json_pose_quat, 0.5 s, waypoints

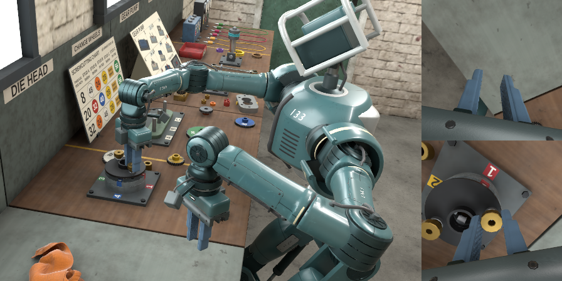R 531 -3 95, 0 0 -100, -53 85 0, 26. L 394 371 151, 1 1 -100, 52 -85 -1, 25. Base. Camera 511 1096 760, -15 -87 -47, -99 12 9
{"right": {"position": [0.531, -0.003, 0.095], "rotation": [0.001, 0.275, -0.961, 0.000], "gripper": 0.026}, "left": {"position": [0.394, 0.371, 0.151], "rotation": [0.004, -0.963, -0.271, -0.006], "gripper": 0.025}, "base": [0.000, 0.000, 0.000]}

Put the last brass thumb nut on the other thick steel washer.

{"right": {"position": [0.532, -0.003, 0.095], "rotation": [0.005, -0.254, -0.967, -0.003], "gripper": 0.000}}
